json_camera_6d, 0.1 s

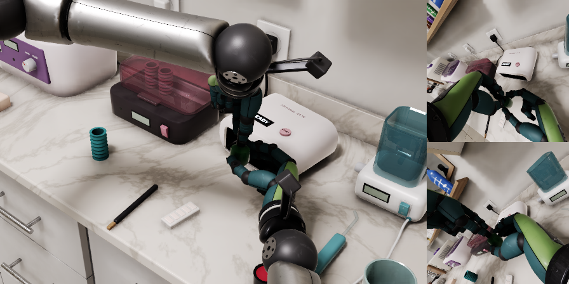R 49 24 932, -67 -40 63, 74 -38 55, 26, tips 15 26 125, 24 68 126, 6 66 126, -10 41 66, -21 39 59. L 48 -18 910, -1 80 60, 1 60 -80, 6, tips 15 -36 124, 24 -55 125, 6 -57 125, -10 -43 56, -22 -42 51. Camera 709, 2 -81 -59
{"right": {"position": [0.049, 0.024, 0.932], "rotation": [-0.024, -0.836, -0.549, 0.745, -0.381, 0.548], "gripper": 0.026, "thumb": [0.015, 0.026, 0.125], "index": [0.024, 0.068, 0.126], "middle": [0.006, 0.066, 0.126], "ring": [-0.010, 0.041, 0.066], "little": [-0.021, 0.039, 0.059]}, "left": {"position": [0.048, -0.018, 0.910], "rotation": [1.000, 0.008, 0.014, 0.006, 0.605, -0.797], "gripper": 0.006, "thumb": [0.015, -0.036, 0.124], "index": [0.024, -0.055, 0.125], "middle": [0.006, -0.057, 0.125], "ring": [-0.010, -0.043, 0.056], "little": [-0.022, -0.042, 0.051]}}

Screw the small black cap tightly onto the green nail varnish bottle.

{"right": {"position": [0.049, 0.024, 0.932], "rotation": [-0.024, -0.835, -0.549, 0.745, -0.382, 0.547], "gripper": 0.008, "thumb": [0.017, 0.049, 0.116], "index": [0.022, 0.052, 0.121], "middle": [0.006, 0.054, 0.120], "ring": [-0.010, 0.041, 0.063], "little": [-0.020, 0.039, 0.057]}, "left": {"position": [0.048, -0.018, 0.910], "rotation": [1.000, 0.007, 0.013, 0.006, 0.605, -0.796], "gripper": 0.000, "thumb": [0.017, -0.054, 0.117], "index": [0.022, -0.045, 0.121], "middle": [0.005, -0.049, 0.121], "ring": [-0.010, -0.043, 0.055], "little": [-0.022, -0.041, 0.051]}}
